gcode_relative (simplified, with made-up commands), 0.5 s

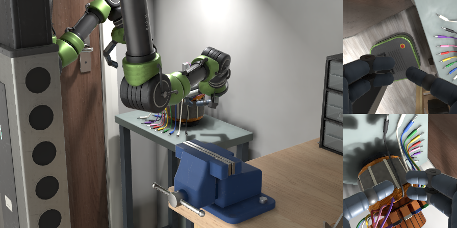R 488 67 104, -12 74 -66, -89 21 40, 14, tips 0 -16 129, 12 15 131, -12 15 131. L 334 272 209, -18 8 -98, 86 -47 -19, 13, tips 0 16 130, 12 -14 131, -12 -14 131. Base. Camera -619 -1354 672, 55 77 -32, 81 -59 -1

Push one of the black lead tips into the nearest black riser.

T1 G91 G1 X-13.7 Y-2.8 Z-19.0 A-29.5 B4.5 C-6.1 S14.7
T2 G91 G1 X0.0 Y0.0 Z0.0 A0.0 B0.0 C0.0 S13.4
